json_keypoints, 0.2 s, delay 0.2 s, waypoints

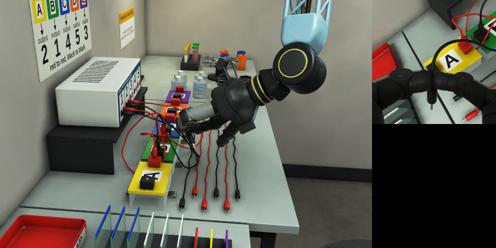R 550 529 202, 81 10 -58, -18 -90 -40, 0, tips 0 -13 156, 30 126 155, 0 8 158, -30 126 155. Base. Camera 214 1235 550, 39 -83 -39, -90 -44 2
{"arm": {"points": [453.3, 516.8, 271.8, 551.7, 538.0, 205.7, 548.2, 520.0, 197.6], "thumb": [0.0, -13.4, 156.2], "index": [30.3, 125.9, 155.4], "middle": [0.0, 8.1, 158.1], "ring": [-30.3, 126.3, 155.5]}, "base": [0.0, 0.0, 0.000]}

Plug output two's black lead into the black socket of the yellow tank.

{"arm": {"points": [489.9, 528.1, 227.4, 602.2, 564.8, 204.0, 605.6, 545.7, 199.3], "thumb": [0.0, 1.1, 147.6], "index": [30.3, 126.7, 155.8], "middle": [0.0, -15.1, 140.8], "ring": [-30.3, 126.6, 155.3]}}
